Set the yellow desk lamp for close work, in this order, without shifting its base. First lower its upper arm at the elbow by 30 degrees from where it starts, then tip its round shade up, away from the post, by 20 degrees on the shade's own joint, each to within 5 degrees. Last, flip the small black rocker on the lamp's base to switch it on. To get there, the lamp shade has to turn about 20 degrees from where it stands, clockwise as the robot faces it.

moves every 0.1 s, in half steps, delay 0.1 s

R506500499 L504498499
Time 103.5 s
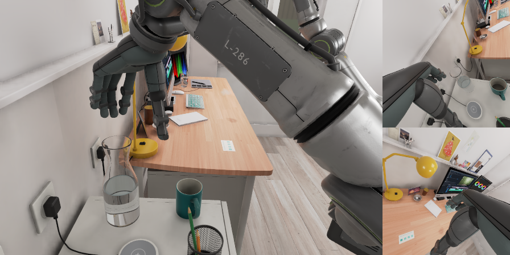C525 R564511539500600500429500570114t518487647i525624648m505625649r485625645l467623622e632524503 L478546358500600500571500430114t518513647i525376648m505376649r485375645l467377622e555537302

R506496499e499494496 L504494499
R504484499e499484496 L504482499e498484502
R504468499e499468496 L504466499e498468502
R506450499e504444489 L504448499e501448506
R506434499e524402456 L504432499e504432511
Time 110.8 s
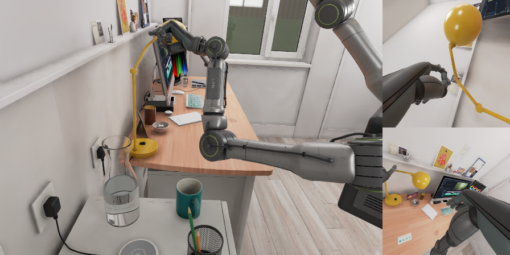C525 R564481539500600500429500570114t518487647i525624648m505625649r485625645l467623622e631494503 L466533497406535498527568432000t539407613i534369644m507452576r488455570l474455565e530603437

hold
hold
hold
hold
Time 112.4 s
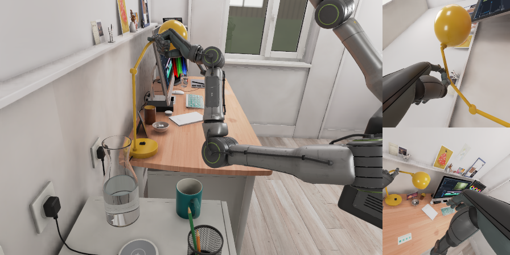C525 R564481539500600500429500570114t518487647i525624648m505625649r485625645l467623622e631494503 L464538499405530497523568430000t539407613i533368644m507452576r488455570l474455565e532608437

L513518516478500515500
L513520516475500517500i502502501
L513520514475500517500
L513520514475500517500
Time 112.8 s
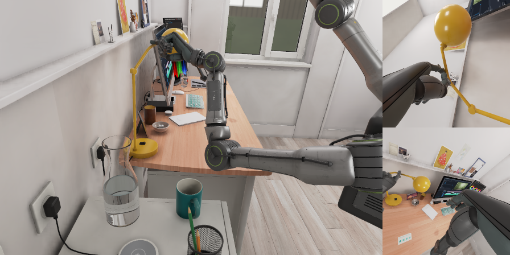C525 R564481539500600500429500570114t518487647i525624648m505625649r485625645l467623622e631494503 L465541501403522494519562424000t539407613i533368644m507452576r488455570l474455565e535611438

L513520512475502517500i503503501
L511522512475502517500
L510522510473500520500
L510522510473500520500
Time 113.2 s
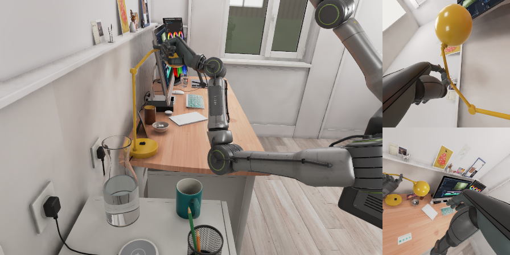C525 R564481539500600500429500570114t518487647i525624648m505625649r485625645l467623622e631494503 L467543503401512492513553416000t539407613i534369644m507452576r488455570l474455565e537616438

L510522508475500517500
L507520507478500515500
L505518505482500512500
L505512503486500511500
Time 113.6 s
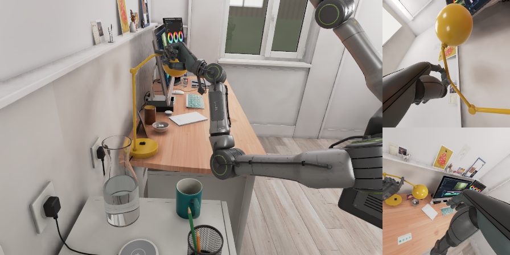C525 R564481539500600500429500570114t518487647i525624648m505625649r485625645l467623622e631494503 L468546505400502491509544410000t539407613i534369644m507452576r488455570l474455565e540620438

L504508501
L502506500493500504500i501503501
hold
hold
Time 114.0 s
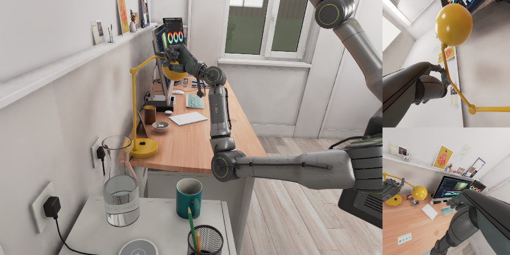C525 R564481539500600500429500570114t518487647i525624648m505625649r485625645l467623622e631494503 L468547505400498491507540408000t539407613i534369644m507452576r488455570l474455565e541622437

hold
hold
L523494491497498505500
L546496485492496510500
L566520485484496513500
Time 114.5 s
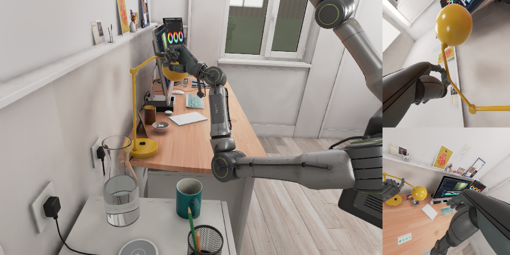C525 R564481539500600500429500570114t518487647i525624648m505625649r485625645l467623622e631494503 L469547505400497491507539408000t539407613i534370645m507452576r488455570l474455565e541622437

L569554490475496515500
L553590508471498516500i499499499
L527616525467500517500i499498499
L503628544465504517500
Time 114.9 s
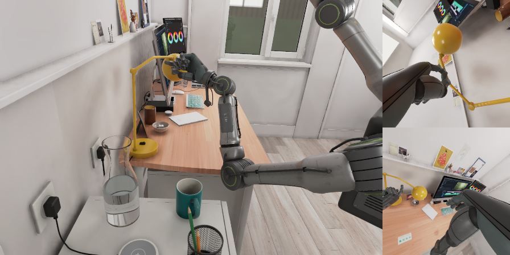C525 R565481539500600500429500570114t518487647i525624648m505625649r485625645l467623622e631493503 L479555504401488491506527404000t539407613i535371645m507452576r488455570l474455565e550631438

L489626559465508517500
L485604578469514517500i500499500
L486574591473518516500
L488544590478520513500
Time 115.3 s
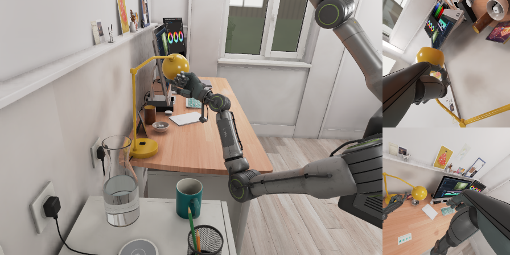C525 R564481539500600500429500570114t518487647i525624648m505625649r485625645l467623622e631494503 L477573514403478498500510400000t539407613i534369644m507452576r488455570l474455565e558641435

L491522579484518509500
L495506554491514506500
hold
hold
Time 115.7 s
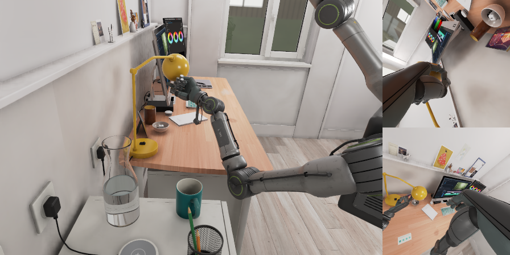C525 R564481539500600500429500570114t518487647i525624648m505625649r485625645l467623622e631494503 L476578527404473508492501400000t539407613i535369644m507452576r488455570l474455565e557639436

L500496502
hold
hold
L502492502
L505486507
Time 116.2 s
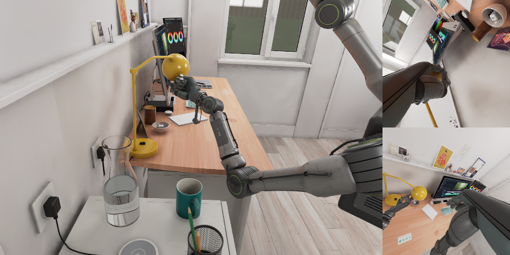C525 R564481539500600500429500570114t518487647i525624648m505625649r485625645l467623622e631494503 L476577528404473509490501400000t539407613i534369644m507452576r488455570l474455565e556638437

L508484511504500497500
L513488514507500495500
L516494517512500489500
L518498519516500487500
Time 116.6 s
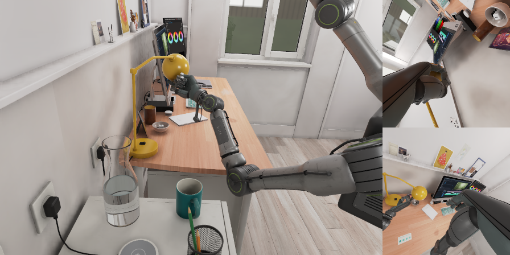C525 R564481539500600500429500570114t518487647i525624648m505625649r485625645l467623622e631494503 L476576529404474509490502401000t539407613i534369644m507452576r488455570l474455565e557637438

L518502519520500486500
L520502518524500485500
L520500520525500485500i498497499
L521498522525502483500i497496499
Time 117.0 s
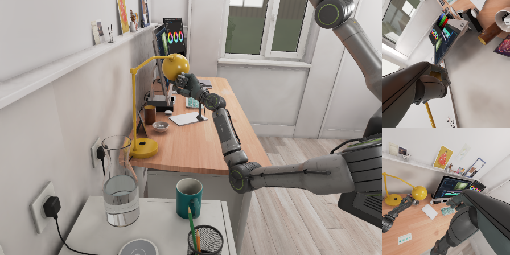C525 R564481539500600500429500570114t518487647i525624648m505625649r485625645l467623622e631494503 L478577532402480506491511401000t539407613i536372645m507452576r488455570l474455565e559636441

L523496522525502483500i497495498
L521496522525502483500
L520494520525500485500i497494498
L520494518524500485500i497494498
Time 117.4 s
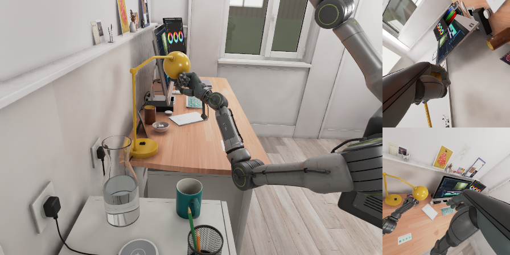C525 R564481539500600500429500570114t518487647i525624648m505625649r485625645l467623622e631494503 L481578535401488505493524403000t539407613i535372645m507452576r488455570l474455565e562635444

L517492515520500488500
L512494510515500491500i496495498
L509494504
hold
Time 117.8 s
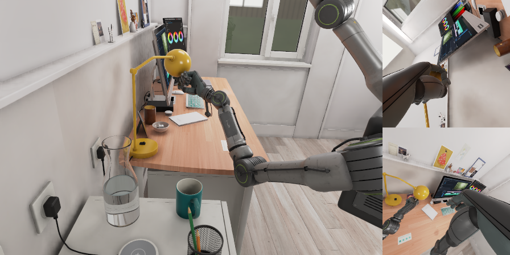C525 R564481539500600500429500570114t518487647i525624648m505625649r485625645l467623622e631494503 L483579538400495504495534406000t539407613i535370645m507452576r488455570l474455565e564633446

hold
L504494499504502499500
hold
hold
